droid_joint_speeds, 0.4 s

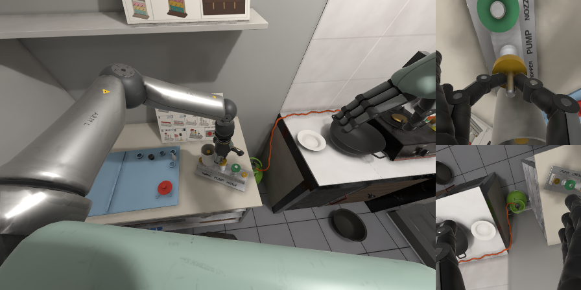R joints 169 46 -146 115 -84 46 46, 410 -344 1359, 0 0 -100, 0 100 0, 126, tips 0 -75 145, 23 74 147, 0 74 147, -23 74 147. L joints 94 9 -116 89 -65 4 139, 508 21 978, -1 0 -100, -86 51 1, 6, tips 0 15 142, 23 -83 143, 0 -9 143, -23 -79 144. Torso joints 884. Base. Camera 127 6 1602, 60 6 -80, 10 -99 0

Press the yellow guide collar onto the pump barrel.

[0.02, 0.02, 0.00, 0.03, -0.01, 0.00, 0.02, 0.00, 0.000, 0.000, 0.000, 0.000, 0.000, 0.000, 0.000, 0.000, 0.000, 0.000, 0.000, 0.000, 0.24, 0.07, 0.12, 0.20, -0.14, 0.15, 0.11, 0.95, 0.000, 0.004, 0.000, 0.000, 0.000, 0.000, 0.000, -0.006, 0.001, 0.000, 0.000, 0.000, 0.003, 0.001, -0.001, -0.001]
